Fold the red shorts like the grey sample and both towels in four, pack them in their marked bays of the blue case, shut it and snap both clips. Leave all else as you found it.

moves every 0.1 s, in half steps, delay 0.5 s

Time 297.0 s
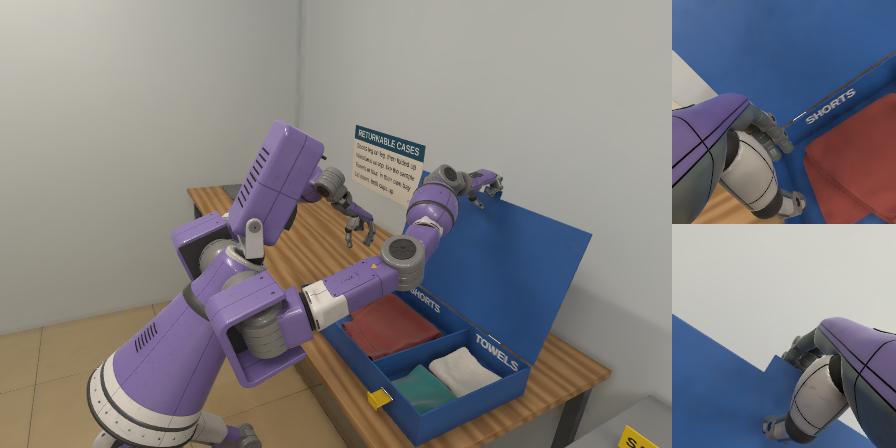C521 R617587544559573533564432536044t515518624i524577625m506576625r490540566e544599456 L527630548500600500413500451043t514482624i524424626m507424626r490460566e450604583

R500500500 B496500500
B495499500
Ri500496500 B494499500
B492499500
Ri500496500 B491499500
B490499500
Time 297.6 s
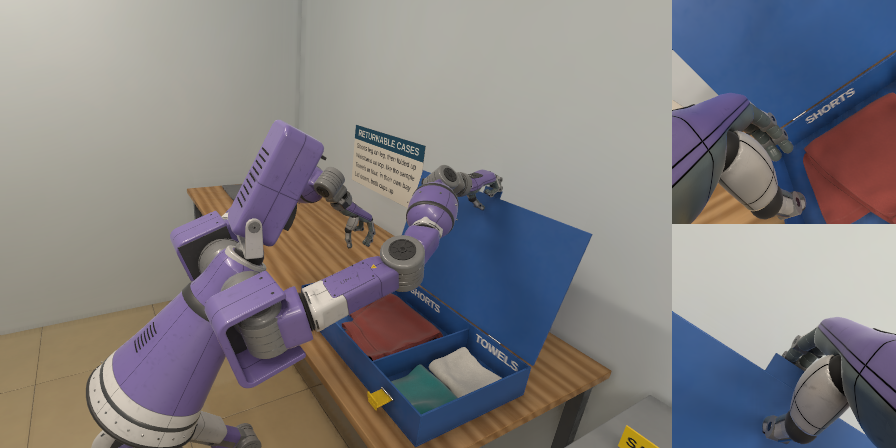C521 R617587543559574533564432536044t515518624i524578625m506576625r490540566e544600455 L526630548500600500413500451043t514482624i524424626m507424626r490460566e450604583

B489499500
B488499500
B487499500
B487499500
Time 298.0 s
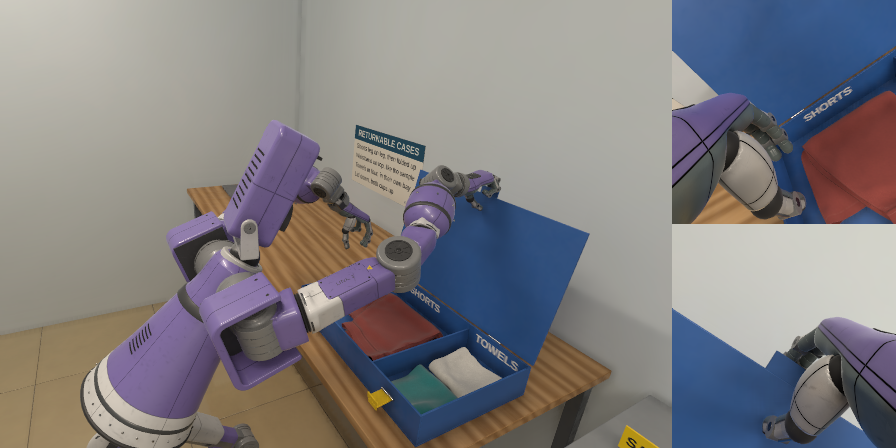C521 R615587542559574533564432536044t515518624i524577626m506576625r490540566e542599454 L524630546500600500413500451043t514482624i524424626m507424626r490460566e447604581

B486499500
B485498500
Ri500497499 B484498500
B483498500
